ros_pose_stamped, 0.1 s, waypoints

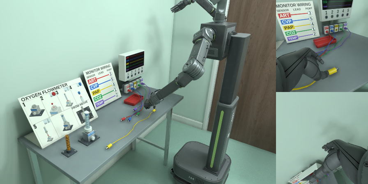R 523 -223 710, 29 90 -34, 82 -42 -40, 81, tips 13 -10 103, 18 89 104, 3 90 105, -11 90 102, -24 88 86. L 299 424 55, 3 -56 -83, -100 -5 1, 14, tips 12 -21 104, 13 -58 105, 5 -37 62, -8 -33 55, -18 -33 50. Base. Camera -407 1519 736, 55 -73 -40, -79 -61 1
right_pose: {position: {x: 0.5226, y: -0.2232, z: 0.7105}, orientation: {x: -0.750, y: -0.327, z: -0.381, w: 0.431}}
right_gripper: {position: 0.0806}
right_thumb: {thumb_x: 0.0125, thumb_y: -0.0104, thumb_z: 0.1033}
right_index: {index_x: 0.0178, index_y: 0.0890, index_z: 0.1043}
right_middle: {middle_x: 0.0033, middle_y: 0.0896, middle_z: 0.1053}
right_ring: {ring_x: -0.0106, ring_y: 0.0899, ring_z: 0.1022}
right_little: {little_x: -0.0237, little_y: 0.0878, little_z: 0.0858}
left_pose: {position: {x: 0.2988, y: 0.4238, z: 0.0547}, orientation: {x: 0.694, y: -0.657, z: 0.212, w: 0.205}}
left_gripper: {position: 0.0141}
left_thumb: {thumb_x: 0.0125, thumb_y: -0.0208, thumb_z: 0.1041}
left_index: {index_x: 0.0130, index_y: -0.0584, index_z: 0.1052}
left_middle: {middle_x: 0.0050, middle_y: -0.0365, middle_z: 0.0618}
left_ring: {ring_x: -0.0081, ring_y: -0.0334, ring_z: 0.0553}
left_little: {little_x: -0.0177, little_y: -0.0327, little_z: 0.0501}
base: {forward: 0.0000, left: 0.0000, turn_left: 0.000}

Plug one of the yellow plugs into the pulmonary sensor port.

right_pose: {position: {x: 0.5225, y: -0.2233, z: 0.7105}, orientation: {x: -0.749, y: -0.327, z: -0.382, w: 0.431}}
left_pose: {position: {x: 0.2995, y: 0.4045, z: 0.0252}, orientation: {x: 0.695, y: -0.656, z: 0.213, w: 0.205}}
left_gripper: {position: 0.0139}
left_thumb: {thumb_x: 0.0137, thumb_y: -0.0197, thumb_z: 0.1041}
left_index: {index_x: 0.0124, index_y: -0.0593, index_z: 0.1053}
left_middle: {middle_x: 0.0049, middle_y: -0.0365, middle_z: 0.0619}
left_ring: {ring_x: -0.0082, ring_y: -0.0339, ring_z: 0.0549}
left_little: {little_x: -0.0176, little_y: -0.0327, little_z: 0.0502}
base: {forward: 0.0002, left: 0.0000, turn_left: 0.000}
